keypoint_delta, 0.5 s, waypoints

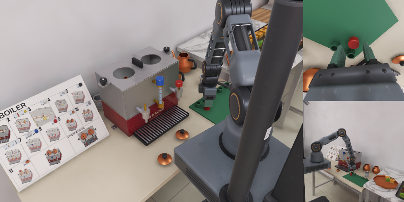R 234 818 985, 0 100 0, -5 0 -100, 48. Base. Camera 1604, -3 63 77, 100 5 0

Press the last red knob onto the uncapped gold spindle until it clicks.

R501522500 B500500500
